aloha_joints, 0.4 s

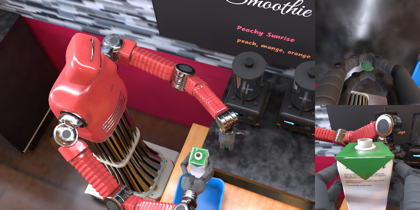R joints 58 23 -17 67 -64 94 -153, 595 -124 195, -12 99 -10, 99 12 0, 60, tips 18 -40 146, 18 36 146, -18 36 146, -18 -40 146. L joints 80 0 -54 47 55 -106 142, 651 44 35, 0 0 -100, 24 -97 0, 0, tips 20 3 145, 18 -4 145, -18 -3 145, -18 5 145. Torso joints 461. Camera 908 -673 1757, -32 40 -86, 91 39 -15
[1.399, 0.006, -0.943, 0.822, 0.965, -1.845, 2.472, 0.00, 0.020, 0.003, 0.145, 0.018, -0.004, 0.145, -0.018, -0.003, 0.145, -0.018, 0.005, 0.145, 1.009, 0.403, -0.295, 1.166, -1.119, 1.634, -2.672, 0.47, 0.018, -0.040, 0.146, 0.018, 0.036, 0.146, -0.018, 0.036, 0.146, -0.018, -0.040, 0.146, 0.461]

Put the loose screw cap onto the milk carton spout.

[1.516, 0.028, -0.924, 0.882, 1.049, -1.978, 2.531, 0.00, 0.019, -0.019, 0.131, 0.018, 0.030, 0.122, -0.018, 0.028, 0.124, -0.018, -0.028, 0.124, 1.011, 0.405, -0.295, 1.172, -1.118, 1.633, -2.665, 0.36, 0.018, -0.014, 0.140, 0.016, -0.002, 0.133, -0.020, -0.002, 0.133, -0.020, 0.000, 0.133, 0.460]
